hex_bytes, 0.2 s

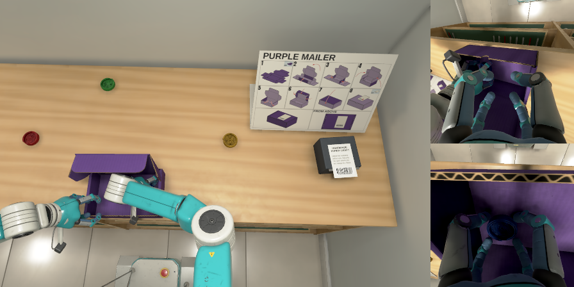R -226 1005 190, 10 98 15, -72 -3 69, 58, tips 0 -35 123, 33 0 123, 0 36 123, -35 0 123. L -356 894 119, 40 89 24, -63 45 -63, 43, tips 0 28 123, 29 0 124, 0 -28 123, -28 0 123. Base. Camera 1845, 1 94 34, 100 -1 0

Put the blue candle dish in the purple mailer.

8008008008008008007CA8007EE80083B8008018008008007E7800800800800800800800800A91800800800800800800800800800800800800800800800
